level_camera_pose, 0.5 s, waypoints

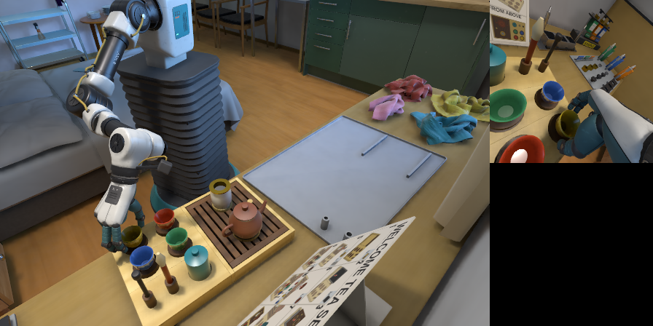R -301 552 411, 0 100 -2, -35 -2 -94, 59, tips 15 10 124, 24 84 125, 6 84 125, -10 40 64, -22 39 57. Base. Camera 631, -3 63 77, 100 4 0
R425638353500600498465498406059t500500500i500500500m500500500r500500500l500500500 B500500500

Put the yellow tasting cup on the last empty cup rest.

R425622353500600499465499406059i500501500m500501500r500500502l500500503
